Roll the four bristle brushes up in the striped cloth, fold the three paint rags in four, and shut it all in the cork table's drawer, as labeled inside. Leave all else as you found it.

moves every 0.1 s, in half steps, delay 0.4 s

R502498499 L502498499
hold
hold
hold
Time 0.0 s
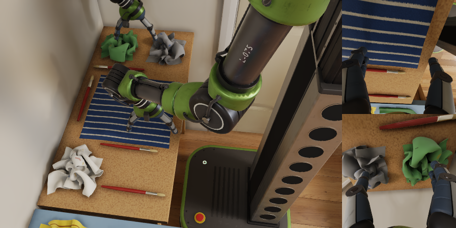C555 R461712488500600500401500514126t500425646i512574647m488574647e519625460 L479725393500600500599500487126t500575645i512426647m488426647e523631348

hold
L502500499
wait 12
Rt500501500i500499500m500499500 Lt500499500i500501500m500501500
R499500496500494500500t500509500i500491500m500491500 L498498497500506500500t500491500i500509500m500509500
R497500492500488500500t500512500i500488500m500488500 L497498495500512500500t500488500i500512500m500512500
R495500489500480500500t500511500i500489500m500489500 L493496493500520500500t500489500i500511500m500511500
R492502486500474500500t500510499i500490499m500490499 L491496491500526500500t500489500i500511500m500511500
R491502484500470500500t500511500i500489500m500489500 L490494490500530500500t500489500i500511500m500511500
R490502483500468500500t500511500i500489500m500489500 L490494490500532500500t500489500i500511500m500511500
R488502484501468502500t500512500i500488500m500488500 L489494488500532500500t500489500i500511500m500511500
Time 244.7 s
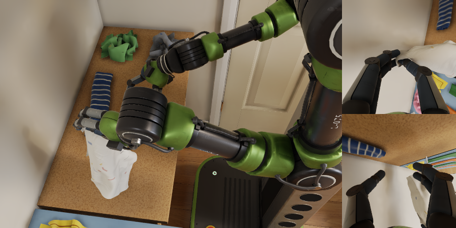C555 R468703399445564446570500428060t500461645i512537647m488538646e590642442 L450649348420544541547588498000t500505647i512494647m488494648e564645323

hold
hold
hold
hold
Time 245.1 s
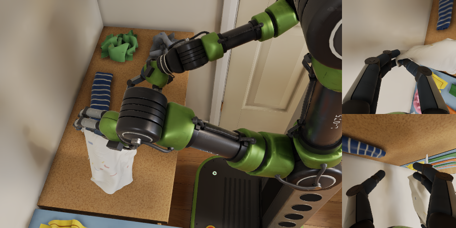C555 R468703399445564446570500428060t500461645i512537647m488538646e590642442 L450649348420544541547588498000t500505647i512494647m488494648e564645323

hold
hold
hold
hold
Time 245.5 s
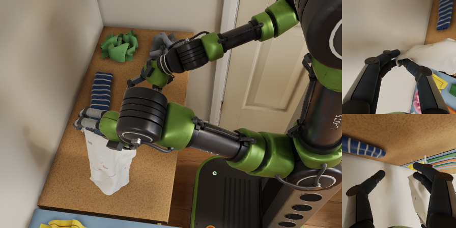C555 R468703399445564446570500428060t500461645i512537647m488538646e590642442 L450649348420544541547588498000t500505647i512494647m488494648e564645323

hold
hold
hold
hold
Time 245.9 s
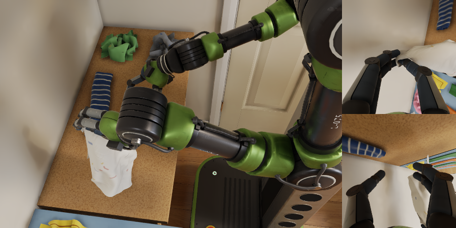C555 R468703399445564446570500428060t500461645i512537647m488538646e590642442 L450649348420544541547588498000t500505647i512494647m488494648e564645323

hold
hold
hold
hold
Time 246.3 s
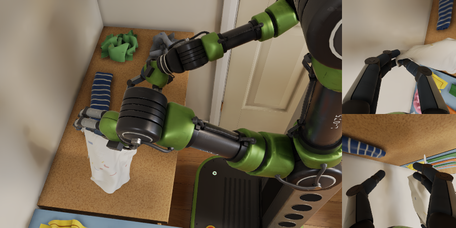C555 R468703399445564446570500428060t500461645i512537647m488538646e590642442 L450649348420544541547588498000t500505647i512494647m488494648e564645323

hold
hold
hold
hold
